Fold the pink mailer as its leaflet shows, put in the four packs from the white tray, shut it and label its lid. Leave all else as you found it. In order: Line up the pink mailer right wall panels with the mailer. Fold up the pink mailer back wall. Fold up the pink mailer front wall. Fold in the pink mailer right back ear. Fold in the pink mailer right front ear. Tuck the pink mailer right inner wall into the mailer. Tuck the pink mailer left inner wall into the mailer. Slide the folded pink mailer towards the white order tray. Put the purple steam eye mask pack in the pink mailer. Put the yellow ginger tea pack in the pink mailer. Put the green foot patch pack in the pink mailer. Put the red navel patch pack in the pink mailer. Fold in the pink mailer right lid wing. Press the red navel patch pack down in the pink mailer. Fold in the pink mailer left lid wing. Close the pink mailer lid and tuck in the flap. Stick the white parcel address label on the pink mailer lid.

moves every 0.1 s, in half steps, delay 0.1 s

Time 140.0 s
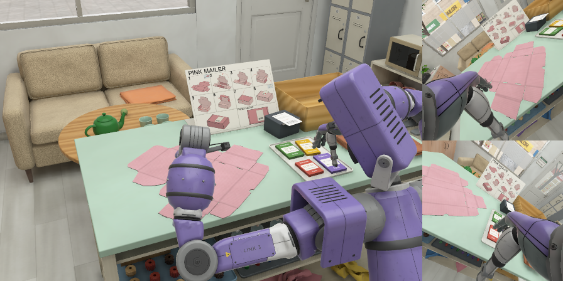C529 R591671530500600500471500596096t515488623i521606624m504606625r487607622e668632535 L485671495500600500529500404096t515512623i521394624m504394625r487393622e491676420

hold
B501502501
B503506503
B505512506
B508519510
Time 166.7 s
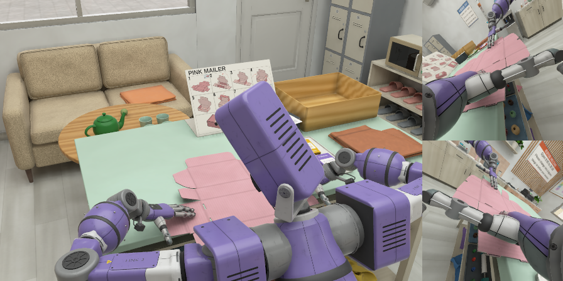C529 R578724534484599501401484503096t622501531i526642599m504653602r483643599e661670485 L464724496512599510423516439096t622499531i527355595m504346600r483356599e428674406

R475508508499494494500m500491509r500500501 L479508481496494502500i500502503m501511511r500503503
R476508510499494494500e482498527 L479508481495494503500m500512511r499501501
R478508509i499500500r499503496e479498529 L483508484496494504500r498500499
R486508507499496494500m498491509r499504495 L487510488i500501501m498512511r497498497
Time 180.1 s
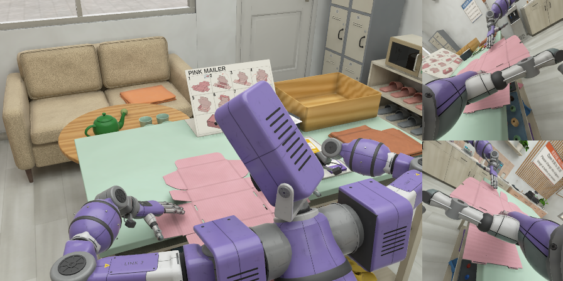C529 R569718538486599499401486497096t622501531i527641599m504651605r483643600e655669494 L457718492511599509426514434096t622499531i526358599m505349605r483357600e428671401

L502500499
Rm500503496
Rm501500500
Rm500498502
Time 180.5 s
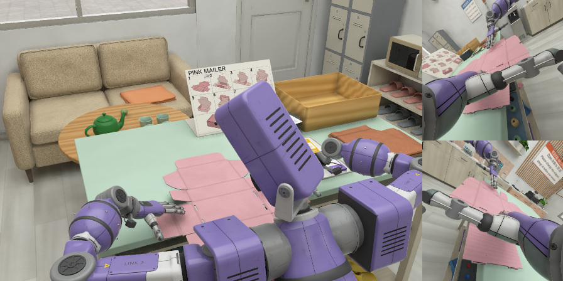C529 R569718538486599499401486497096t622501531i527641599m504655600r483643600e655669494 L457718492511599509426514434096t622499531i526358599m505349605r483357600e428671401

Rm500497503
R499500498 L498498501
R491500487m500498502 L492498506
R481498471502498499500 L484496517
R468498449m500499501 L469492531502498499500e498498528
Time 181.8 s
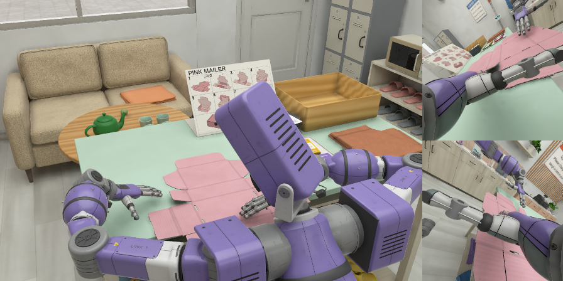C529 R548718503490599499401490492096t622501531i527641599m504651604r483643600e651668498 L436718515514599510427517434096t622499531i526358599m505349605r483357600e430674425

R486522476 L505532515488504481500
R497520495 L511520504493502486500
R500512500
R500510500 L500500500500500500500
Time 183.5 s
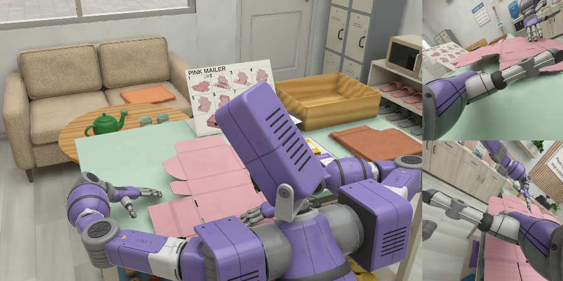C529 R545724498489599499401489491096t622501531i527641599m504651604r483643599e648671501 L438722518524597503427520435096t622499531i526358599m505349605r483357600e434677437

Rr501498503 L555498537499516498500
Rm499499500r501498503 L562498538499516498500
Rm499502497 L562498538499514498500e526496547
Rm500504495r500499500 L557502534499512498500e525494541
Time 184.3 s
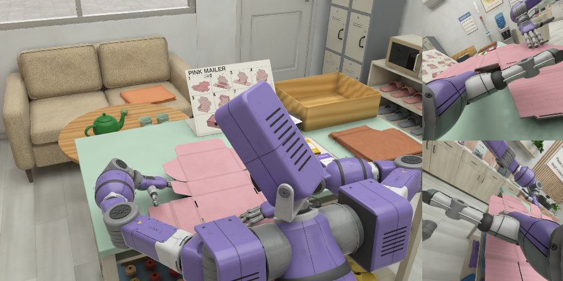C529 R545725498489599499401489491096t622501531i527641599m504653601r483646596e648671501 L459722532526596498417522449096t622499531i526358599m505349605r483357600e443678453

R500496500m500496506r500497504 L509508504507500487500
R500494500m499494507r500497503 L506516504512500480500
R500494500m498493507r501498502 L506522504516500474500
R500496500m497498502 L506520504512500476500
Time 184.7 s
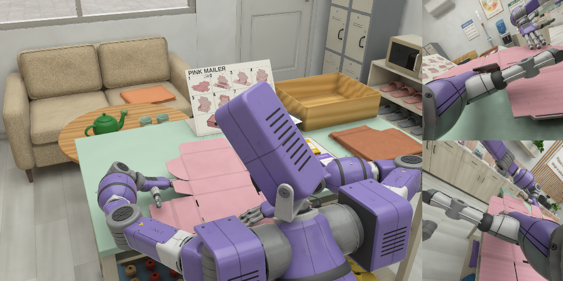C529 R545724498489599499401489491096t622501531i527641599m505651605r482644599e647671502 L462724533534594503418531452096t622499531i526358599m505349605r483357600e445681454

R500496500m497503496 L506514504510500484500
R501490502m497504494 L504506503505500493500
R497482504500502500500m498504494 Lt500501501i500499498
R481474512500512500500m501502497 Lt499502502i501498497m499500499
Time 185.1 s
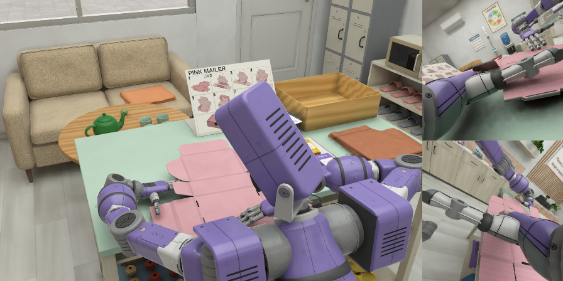C529 R545722498489599499401489491096t622501531i527641599m502652604r483643599e648670501 L464727534546589509423544454096t622499531i526359600m505349605r483357600e447686455

R462470522500526500500m502499501
R440474537501542502500m502498503e447490542 Lt499503500i501497496
R427484546501550502500m501498503e428492552 Lt500500496m500499500
R438504542501538502500
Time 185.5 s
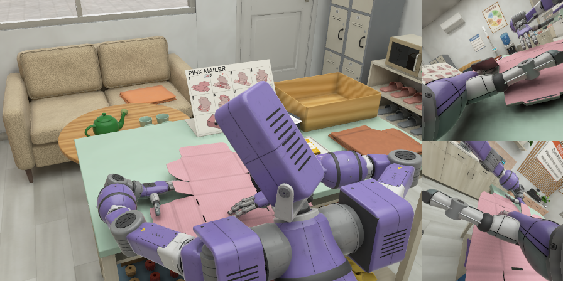C529 R538717502489599501401489509096t622501531i527641599m504652603r483643599e641669507 L464727534545589509423544454096t621500532i527358598m504350605r483357600e447686455

R457524531501522502500
R481538516 Lt500500503i499503504
R496542504m500499501 Lt501498503i498504505
R501546502m499497503 Lt501495500i498504505
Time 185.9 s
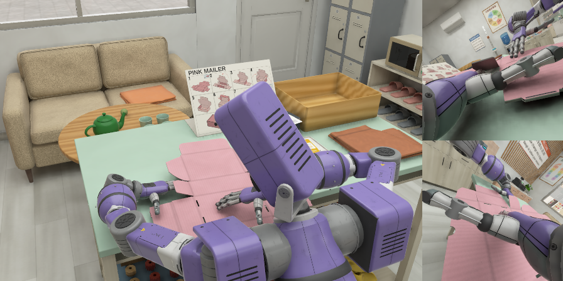C529 R528720509488599503404488527096t622501531i527641599m505652603r483643599e631671513 L464727534545589509423544454096t622499528i526359599m504349605r483357600e447686455

R502550499m499494507r500498503 Lt500499502i500502503
R502546499m498491510r500496505 Lt499503501i503498499m501497496
R502540499496500491500i499496504m498489511r499496505 Li506491490
R502534499i499492509m499489512r500494507 Li507496495m502496494
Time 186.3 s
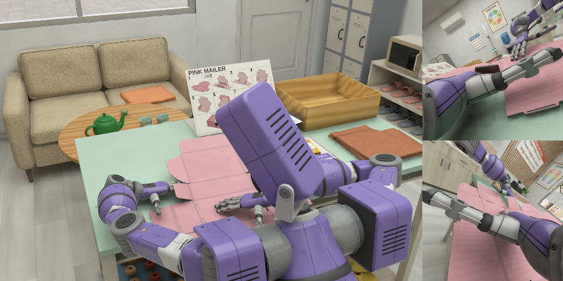C529 R528725509483598506405482526096t622501531i526645595m504657598r482646596e633676511 L464727534545589509423544454096t622497532i524365606m504352608r483357600e447686455

Ri500492509m500489512r501493508 Li508496496m501496494
Ri501492509m501489512r502491510 Li509496495m499495493
Ri502490511m502489512r503489511 Li506496495m497492491
Ri503489511m502489512 Li503496495m494496496
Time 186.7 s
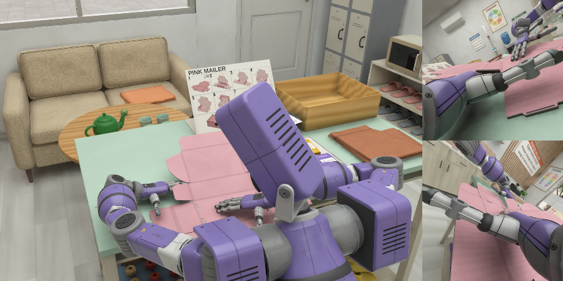C529 R527726510480598507406479526096t622501531i526644596m503656599r482646597e634677511 L464727534545589509423544454096t622499532i528363605m507351605r483357600e447686454

Rm502489512r503490510 L500490509504504503500i500496495m491500500
Ri502491509m502489511r503490510 L498480519510512515500i497495495m491503503
Ri502489510m502489511r502490510 L498464519513516525500i494495495m493504504
Ri501489510m501489511 L502448504509512527500i493495495m500503504
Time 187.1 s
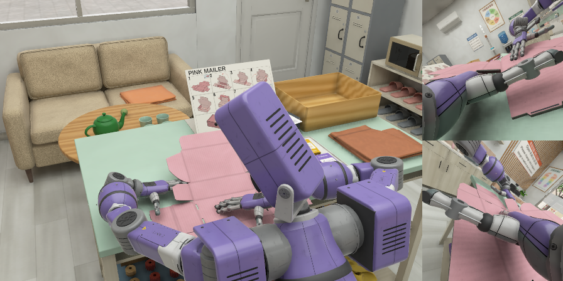C529 R527726510480598507406478526096t622501531i527643598m505655600r483644598e634677511 L463726535541591510419541458096t622499532i528363605m500352607r483357600e448685456

Ri500489510m500489511r501490509 L506440481503508523500m507500501e461456462
Ri499491509m500489511r500492508 L513444460500504513500i501496495m511494495e452464444
Ri499492508m500489511r500492507 L521456444498502505500i508496496m511489489
Ri499493508m500489511 L525476434i510496496m509491489
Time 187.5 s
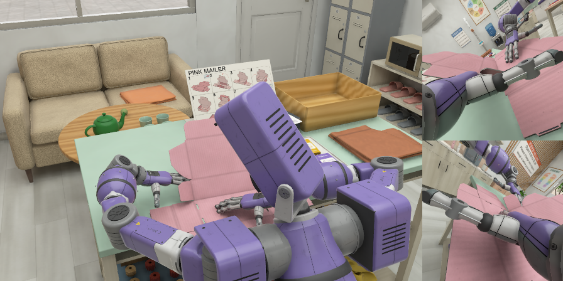C529 R527726510479598507406478527096t622501531i527642598m504654601r483643599e634677510 L463717532526596511411528464096t622499532i518367607m505353609r483357600e441677450

Ri499493508m500489511 L528498430i511493493m500497496
Ri499491509r501491509 L524518432i511491491m495502502
Ri499495506m500489511r501492508 L523526444i511490490m493504504
Ri499498502r500493508 L520522465i511490490m497503504
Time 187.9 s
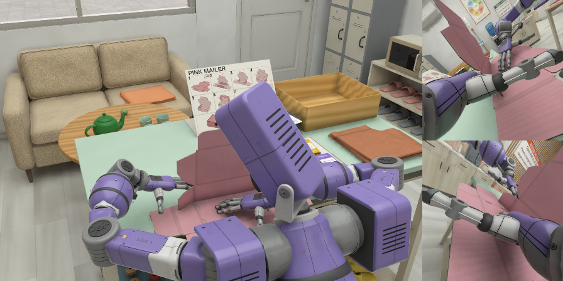C529 R527725509479597507406478525096t622501531i527643598m505654601r483643599e635677510 L467714519525596511412528461096t622499532i514365604m507346600r483357600e433677435

Ri498499501m498489511r499492508 Li511490490
Ri498500500m497489511 Li511493493m503504505
Ri497499501m496489511r498491508 Li511495496
Ri497498502m496489511r497491508 Li510496498
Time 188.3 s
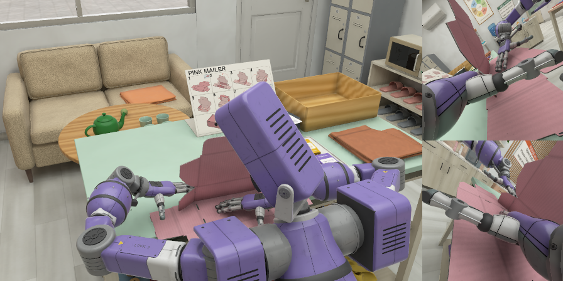C529 R527725509478597508406477525096t622501531i527644596m505655600r483644598e635677510 L468716516528595511414530459096t622499532i510359597m499344599r483357600e432678431

Rm495489511r497490509 Li510500503
Ri498495506r497489510 Li510502505
Ri500491509m496489511r498490509 Li510501503
Ri501490510m497490510r499492509 Li510499502
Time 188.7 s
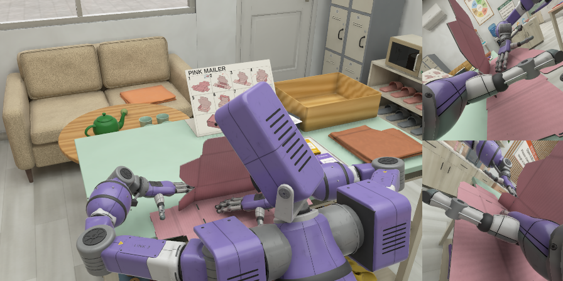C529 R527726509478597508406477524096t622501531i525645595m504655599r482644598e635677510 L468716516528595511414530459096t622499532i509360599m498347602r483357600e432678431

Ri502489511m498491510r499493507 L509508500i510498499
Ri503490510m499493509r500494507 L504496516i510496498e510488529
Ri503491509m499494507r501492508 L497490535i511495496e517484547
Ri503490509m499492509 L493488553i511491491
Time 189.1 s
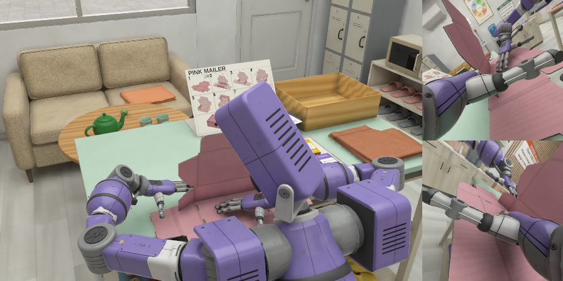C529 R527726509479597508406477524096t622501531i527643597m504654600r482644599e635677510 L467715518528596510413529460096t622499532i510363601m499348603r483357600e433678434

Ri502491509m498489511r500491509 L486498565i511496496
Ri501492508r499490509 L480516568503504501500i511496496
Ri500493507m496489511r498491509 L481530561504502498500i511496495
Ri498493507m495488511r496491508 L488534547503502496500i511497495
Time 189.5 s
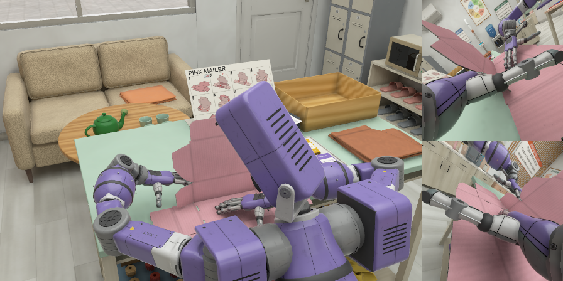C529 R527726509479598508406478525096t622501531i528643598m505654601r484643599e634677510 L465714530527596510411529464096t622499532i523358600m504349604r483357600e440677448

Ri497494506m494488511 L492528529503502496500i510497495
Ri497495506r495492508 L496518513502500499500i505497495
Ri498496505m495490510r496491508 L496508506i498496494
Ri500496505m497490510r498491508 Li490496494
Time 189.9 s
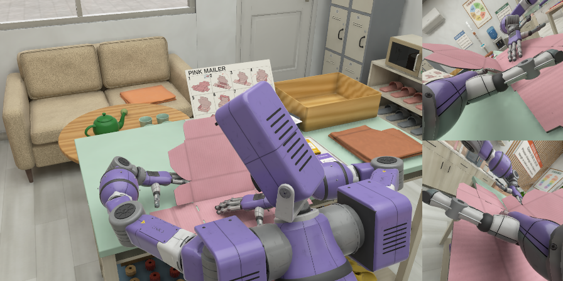C529 R527726509479598508406478524096t622501531i525643598m503654601r482643599e634677510 L463719536530595512412532465096t622499532i534355595m504349604r483357600e446679456

Ri502493507m499491509r500492507 Li490496494
Ri503492508m501491510r501491508 Li490496494
Ri504494506m502492509r503491509 L488500495498496501500i493496494
Ri504493507m502492509r502493508 L472498485499490503500i497496494
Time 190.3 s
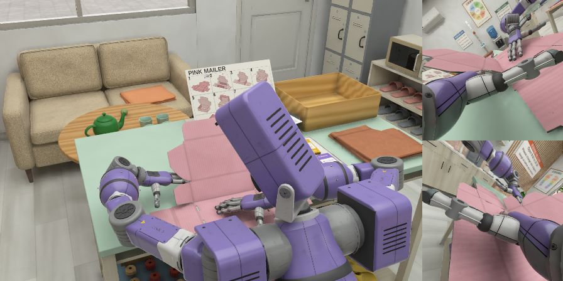C529 R527726509479598508406478524096t622501531i526643597m504654600r482643599e634677510 L463719536529595512412532465096t622499532i523354593m504349604r483357600e446679456

Ri503492508m501490511r501494506 L447496466498480505500i505498497e453492438
Ri501491509m499489511r499493508 L426496450495470507500i510502503e444486412
Ri498490509m496489511r497491509 L416494439495464507500i508506508e445488400
Ri496490510m494489511r495490509 L415494438495464507500i502507509e454484400
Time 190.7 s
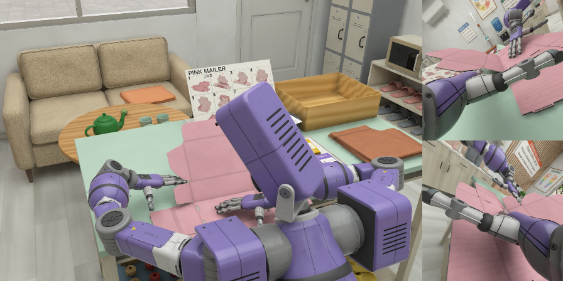C529 R527726509479598507406478525096t622501531i529643597m507655600r485644598e635677510 L453718529524596513416527453096t622499532i525351590m504349604r483357600e438678445

Ri495490510m493488511r493493507 L459502445495474507500
Ri495492508m493488511r494493506 L515508459493488508500
Ri497491509 L549506469494508505500t500500499
Ri499490509m497490510r497497503 L553494480498526501500i499501501
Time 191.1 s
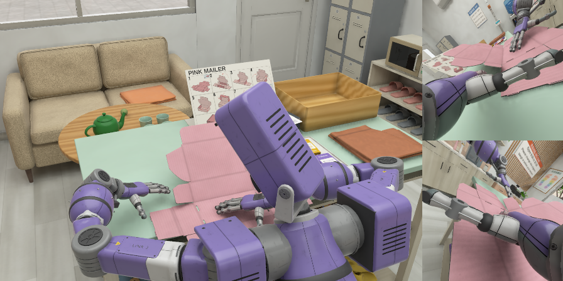C529 R527726509479598507406478525096t622501531i524642598m502653601r481643600e634677510 L445718517515598513426520436096t622499532i527358598m504349604r483357600e430675426

Ri502490510m500490510r500496504 L554480482500540500500
Ri504489510m503491510r503495504 L561466483500546500500
Ri506489510m504491510r505497503 L571462480499538498500
Ri505489510m504490510r505495505 L576470482497522499500i502499499e501486506
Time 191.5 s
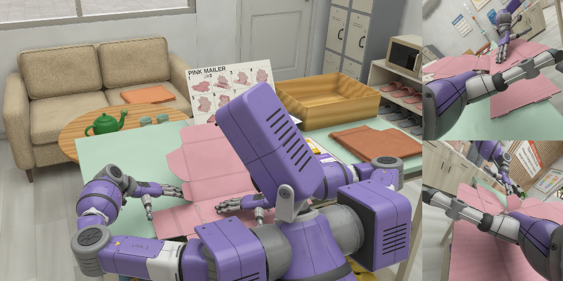C529 R527726509479598507406478524096t622501531i526643598m504654601r482644599e634677510 L457714512516598509412519456096t622499531i525360600m504349605r483357600e431674428

Rm502489511 L578490494i501499499m502498498e501490506
Ri500490509m499489511r500493507 L575508511m503497497e505500515
Ri497490509m495489511r497494507 L557524525m503497497
Ri494491509m492488511r494495506 L533530530m501499499
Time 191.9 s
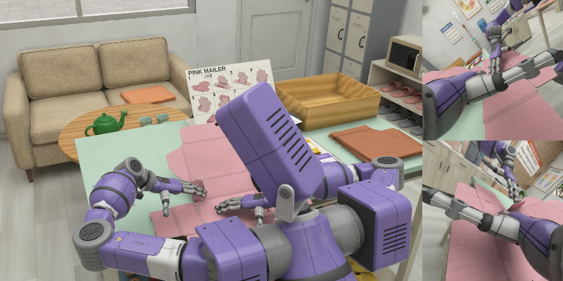C529 R527726509479598507406478526096t622501531i530642598m508654601r486644598e634677510 L473711511517598507408518464096t622499531i527358599m505348604r483357600e431673430

Ri493494506m491488511r492494506 L514524524m499501501r499500499
Ri493496505m491489511r493493507 L504512512m498502502r499500499
Ri495496505m493490510r495492507
Ri499496505m496491509r498493507
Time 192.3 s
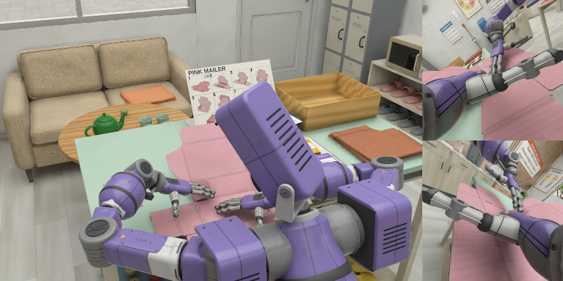C529 R527726509479598507405478524096t622501531i524643597m502654600r480644598e634677510 L478715515518598507408519465096t622499531i527358599m505348604r482357599e433675435

Ri502493508m499490510r502494506 Lr500500501
Ri506492509m503490511r505494507 Lr501503504
Ri508493507m505490510r507493507 Lr501504505
Ri509497503m505490510r507493507 Lr502503504
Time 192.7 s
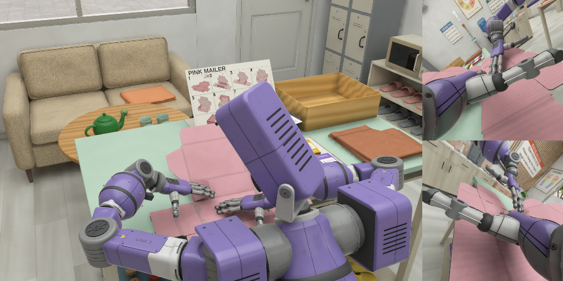C529 R527726509480598508405478524096t622501531i525644597m503655600r481645598e634677510 L478715515518598507408519465096t622499531i527358599m505349604r482357600e433675434

Ri507501499m503490511r505494506 Lr501501502
Ri504504495m499491510r501493507 Lr500499499
Ri499504495m495491510r496492508 L496494504r498496495
Ri493504494m491489511r492490510 L490480507
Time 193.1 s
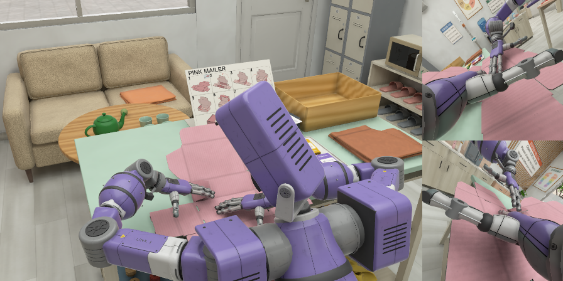C529 R528726510480598507406479526096t622501531i532645595m509656599r487646597e635677510 L478715515518598507408519465096t622499531i527358599m505349604r484359603e433675434

Ri492499501m489489511r491488511 L480456514r497496495
Ri496495506m489488511r491488511 L470432520r497496495
Ri500494508m491489511 L470432520r498496495
Ri501495506m495490511r497489511 L477446516r500496495e505472513
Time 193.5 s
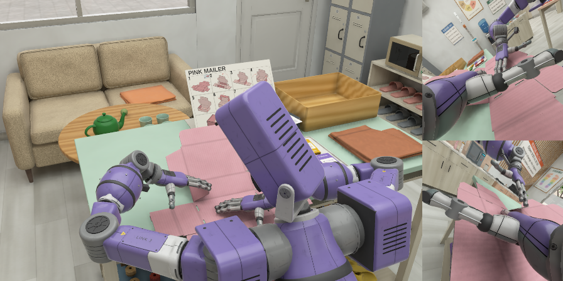C529 R527726509480598508405479525096t622501531i525646594m501656598r479645597e634677511 L474706517518598507408519465096t622499531i527358599m505349604r482358601e433672436

R505526506i503494507m500492509r502489511 L484474499r501496495e498482496
R505520506i504492509m504491510r506489511 L482494478500500500500r501496495e489496474
R506510504i505492509m507490511r509490510 L476508447501498497500e477506437
R506500499489506483500i503491509m508490510r509489510 L467514420502498495500r500498497e472508413
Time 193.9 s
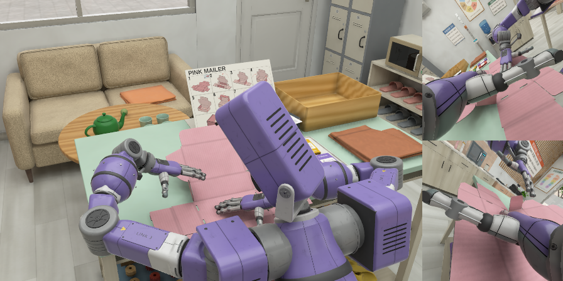C529 R527726509481598508405479524096t622501531i527644596m503655599r481644598e634677511 L470698516518598507408519465096t622499531i527358599m505349604r482355598e433668436

R508486494i500490510m506490510r507489510 L462516403502498495500e474506395
R509476491493504486500i495492507m502491509r503491508 L462514398500498496500
R509470500495498485500i492496504m497493508r497496504 L463518395500496496500
R507468510495490485500i491503497m491497503r491504496 L466522396500498496500r500497496
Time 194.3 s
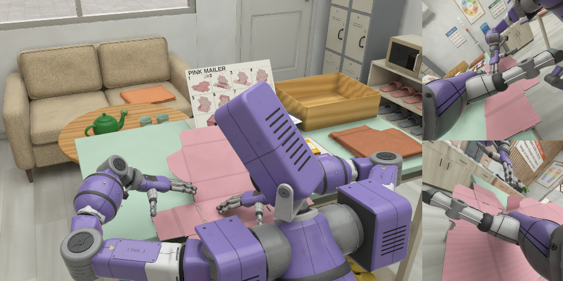C529 R529722509486599505405485528096t622501531i529635605m510647608r489636606e633673512 L463701498520597509410522463096t622499531i527358599m505349604r482356599e428669415

R509470522494480483500i498506494m491503497r493508493 L477536402502500495500
R511474530492474479500i503506494m497506494r498507494 L491552406503500492500
R511476535493472477500m502505494r501503497 L501562412502500490500
R510476538493470477500m503503497 L502568411502500490500
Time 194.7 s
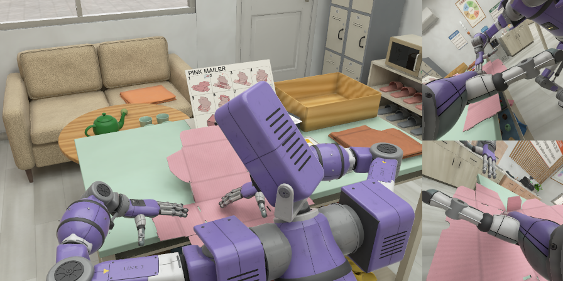C529 R531716512497600500401497517096t622501531i523640601m501648608r481642601e631667513 L459708477524596511411527462096t622499531i527358599m505349604r482355598e429669393

R509476536493468477500r500501499 L503570418502500490500
R511476535491468478500i501500500r500501499e459476516 L505572426504502489500
R510478533492472479500 L508578449504504489500
R508482529495476480500 L510584479504504487500
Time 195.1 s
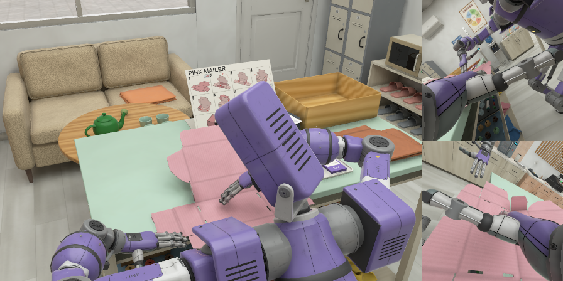C529 R534710520514599496401514494096t622501531i526641599m504651605r482644599e624662516 L460723460531594514413534463096t622499531i527358599m505349604r482355598e433666378

R505486522496480484500 L510576497504504489500
R503492514497488490500 L506552504503504492500
R504496507498494496500 L505528502
L503512501
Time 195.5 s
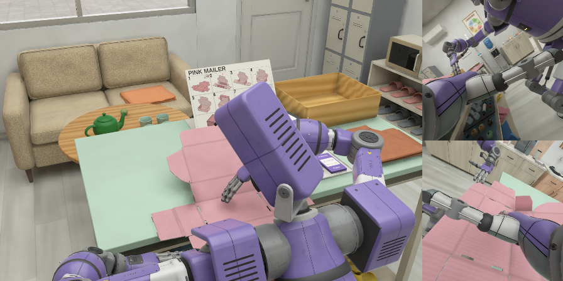C529 R535707525525597495405524479096t622501531i526641599m504651605r482643600e617659518 L462737457539591515415542467096t622499531i527358599m505349604r482355598e432669382

R500500500
hold
hold
R502510499 L507500501
R505520497500498500500 L519500502
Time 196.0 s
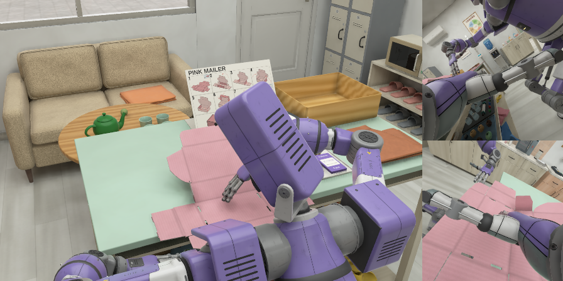C529 R536707525526597495405524478096t622501531i526641599m504651605r482643600e617659518 L462739457539591515415542467096t622499531i527358599m505349604r482355598e432670383

R507530496 L536502504501500497500
R505532497 L552502510
R504534498 L569502517503498496500
R502532499 L576500522503498496500
